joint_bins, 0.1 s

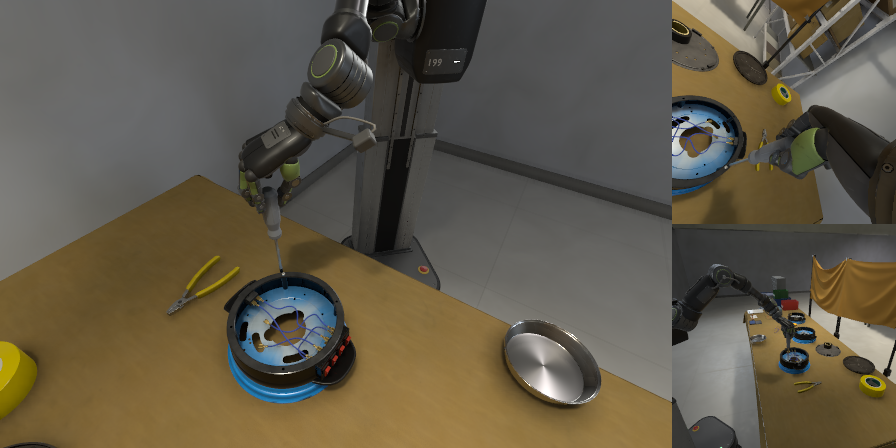R joints 142 18 -17 89 120 45 -88, 484 -453 264, -12 -7 -99, 22 -97 4, 18, tips 18 32 113, 25 65 113, 9 66 114, -12 41 61, -26 46 51. Torso joints 832. Camera 909 -435 579, -73 16 -66, 20 98 2

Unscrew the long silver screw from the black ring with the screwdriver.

111 127 130 101 149 155 139 8 128 128 128 128 128 128 128 128 128 128 128 128 128 128 128 128
